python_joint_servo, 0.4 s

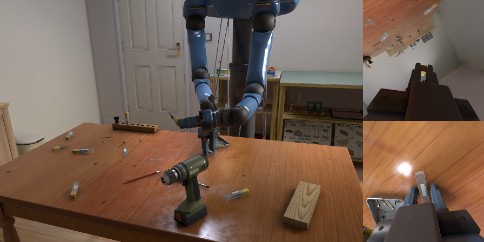R joints -43 37 47 0 -84 -34, 491 169 763, 0 0 -100, 98 -22 0, 34. L joints 17 25 69 81 -70 55, 699 187 965, 60 -79 -13, 64 38 67, 16. Torso joints 656. Base. Camera 1563 930 1367, -72 -62 -32, -64 76 -3
right.servo_j([-0.751, 0.652, 0.821, 0.002, -1.470, -0.599])
right.gripper.move(0.034)
left.servo_j([0.293, 0.436, 1.210, 1.405, -1.224, 0.954])
left.gripper.move(0.016)
torso.move(0.656)
base.move(0.000, 0.000, 0.000)

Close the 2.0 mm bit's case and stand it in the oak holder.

right.servo_j([-0.751, 0.653, 0.822, 0.002, -1.471, -0.599])
right.gripper.move(0.000)
left.gripper.move(0.000)
